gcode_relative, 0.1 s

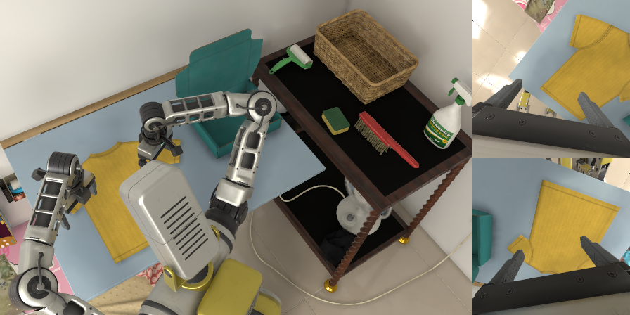R 306 -262 194, 0 0 -100, 0 100 0, 110. L 403 -24 206, 0 0 -100, 0 -100 0, 110. Base. Camera -204 423 1460, 20 -53 -82, -89 -45 7

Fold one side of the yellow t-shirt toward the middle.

M100 (base) -0.3 0.0 -3.2
